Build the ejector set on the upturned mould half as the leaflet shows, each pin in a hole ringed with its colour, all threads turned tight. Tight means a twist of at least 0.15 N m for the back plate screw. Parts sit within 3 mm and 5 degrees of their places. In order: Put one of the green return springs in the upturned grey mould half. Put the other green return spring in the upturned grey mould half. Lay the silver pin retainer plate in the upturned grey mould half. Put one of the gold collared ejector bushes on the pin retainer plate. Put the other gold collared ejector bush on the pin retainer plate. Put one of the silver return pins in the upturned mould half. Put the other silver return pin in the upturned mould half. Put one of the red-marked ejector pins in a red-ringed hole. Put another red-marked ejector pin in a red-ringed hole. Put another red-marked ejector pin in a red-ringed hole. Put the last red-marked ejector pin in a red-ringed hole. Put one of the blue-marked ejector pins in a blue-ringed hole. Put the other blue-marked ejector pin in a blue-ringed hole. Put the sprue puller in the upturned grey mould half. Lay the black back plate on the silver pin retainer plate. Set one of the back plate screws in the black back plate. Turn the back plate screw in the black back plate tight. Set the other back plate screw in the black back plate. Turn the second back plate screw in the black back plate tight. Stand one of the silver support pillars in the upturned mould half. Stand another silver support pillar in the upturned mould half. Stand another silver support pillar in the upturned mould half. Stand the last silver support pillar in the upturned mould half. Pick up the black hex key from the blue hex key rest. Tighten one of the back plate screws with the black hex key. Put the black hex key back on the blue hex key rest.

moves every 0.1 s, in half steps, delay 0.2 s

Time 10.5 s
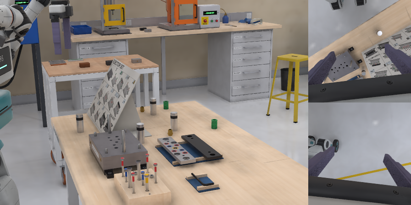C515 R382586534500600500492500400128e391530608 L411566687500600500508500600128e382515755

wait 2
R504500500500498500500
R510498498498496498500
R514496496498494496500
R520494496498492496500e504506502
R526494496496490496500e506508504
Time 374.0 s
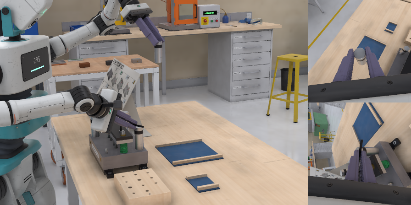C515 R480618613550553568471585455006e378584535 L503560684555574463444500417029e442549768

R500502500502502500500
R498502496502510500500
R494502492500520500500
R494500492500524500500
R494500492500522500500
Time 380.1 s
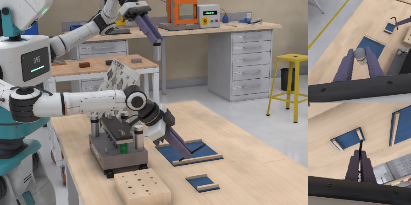C515 R524635586558577525510462592006e410582556 L501557681555574463444500417029e443547766

R510512496518528512500 L444500417498504498500e511472452
R508512498516528512500 L445506419498504500500
R508514498516528512500 L445514421500504500500
R508514498516530514500 L449526423500504500500
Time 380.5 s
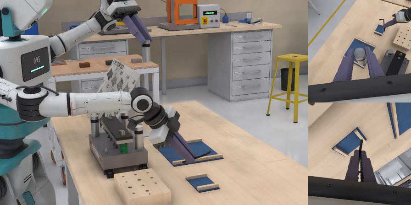C515 R526638584555580524534452581006e414583560 L491556664555574461442500419029e446542756

R508512498518530514500 L451538425498504500500
R508510500516530512500 L455550431498504500500
R506512500516530512500 L457558437500504500500e511502454
R504512500516530512500 L461566443500504500500e511506456
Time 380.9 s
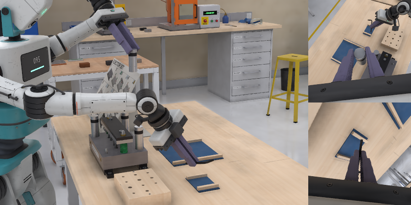C515 R528641584552582523556447564006e418583565 L479563646553574460440500420029e449539744

R504512500516528510500 L463570447500504500500e513514456
R504514500516528510500 L463574449500504500500e513518454
R504520500514526510500 L465576451500504500500e511522450
R502530502508518508500 L465574449e511524448
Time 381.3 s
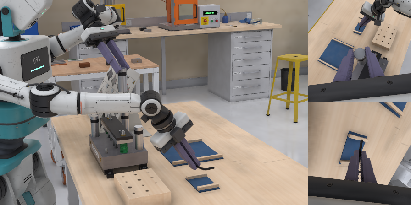C515 R529644584550584522573446542006e420583570 L471578633552574458437500422029e452541733

R502538502504508504500 L465574449500504500500e507524442
R500530498 L465574449500504500500
R500518500 L465574453500504500500
R500512498 L471574461
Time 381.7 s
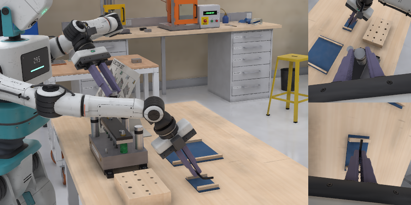C515 R530651584548585521581448527006e423585575 L463595621552574457436500424029e454546720

R500512500500500500510 L479572470
R500508500500500500509 L488558484498502502500
R498504500 L496542496
R492490498 L500520500
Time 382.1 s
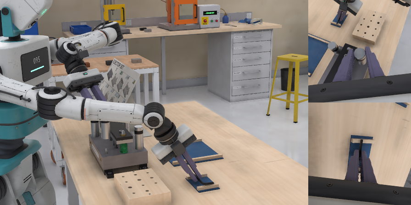C515 R530654584548585522581447527006e423587576 L457612612551574456434501425029e455554709

R486472494 L498504500
R486452492
R490442496
R494436498
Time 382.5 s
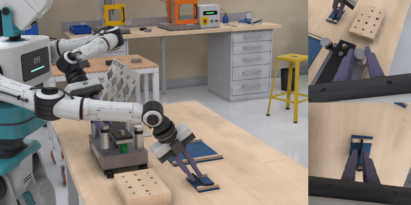C515 R528651583548585521581447527015e421586572 L457618611550574455434499425029e456557708

R496440500
R498464500
R498488500
hold
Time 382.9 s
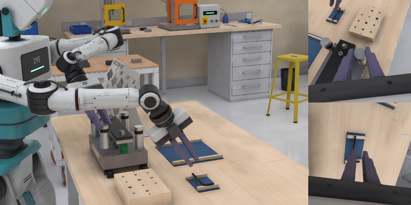C515 R527638583548585521581447527015e419580567 L457618611550574455434499425029e456557708

R500500500
L500498502
L502504502
L506508502
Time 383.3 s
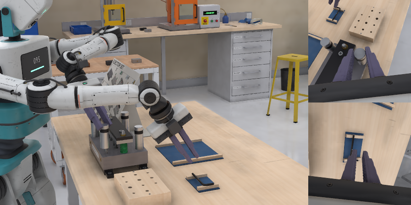C515 R527636583548585521581447527015e419579567 L457618611550574455434499425029e456557708

L504512500
L500514500
L498514500
L500512500
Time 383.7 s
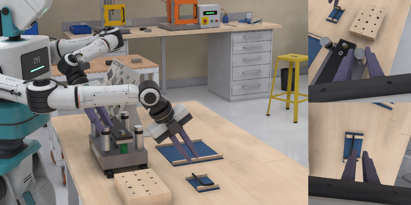C515 R527637583548585522581447527015e419579567 L458621611550574455434499425030e456558708

L500506500
hold
hold
L498500500500500500510
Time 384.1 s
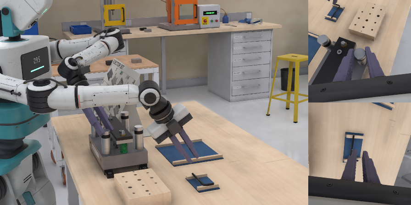C515 R527637583548585522581447527015e419579567 L458623611550574455434499425029e456560708

L500500500500500500509
L500498502
hold
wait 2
L500490500
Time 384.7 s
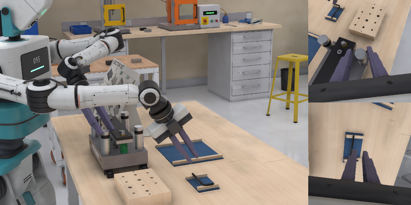C515 R527636583548585521581447527015e419579567 L457623611550574455434499425038e456560708

L500466500
L498440502502500498514
L494422508
L492410514500500500529
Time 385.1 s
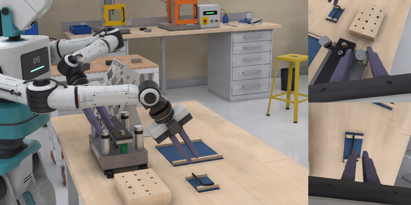C515 R527637583548585522581447527015e419579567 L457618611550574455434500425038e456556708

R500500500 L490402518
L488402518500500500503
L488406516
L490420514
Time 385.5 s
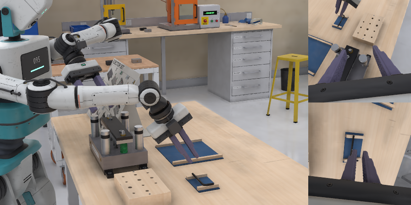C515 R527637583548585522581447527015e419579567 L456600614550574455434500425068e454548712

L494442510
L498466506
L500486502
hold
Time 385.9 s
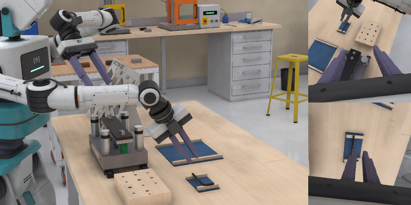C515 R527637583548585522581447527015e419579567 L453582617550574456434500425070e451540715

hold
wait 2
L502502500
hold
hold
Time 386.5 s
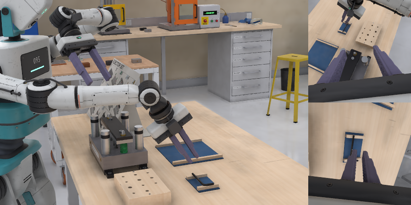C515 R527637583548585521581447527015e419579567 L453581617550574456434500425070e451539715

hold
hold
hold
hold
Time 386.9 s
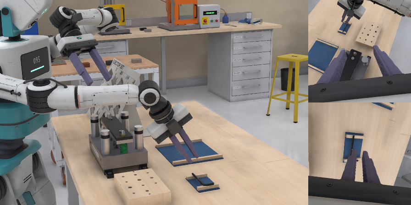C515 R527637583548585521581447527015e419579567 L454581617550574456434500425070e451539715

hold
hold
hold
hold
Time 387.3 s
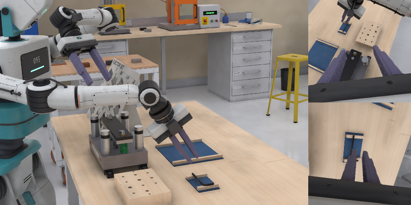C515 R527637583548585521581447527015e419579567 L454581617550574456434500425070e451539715

done
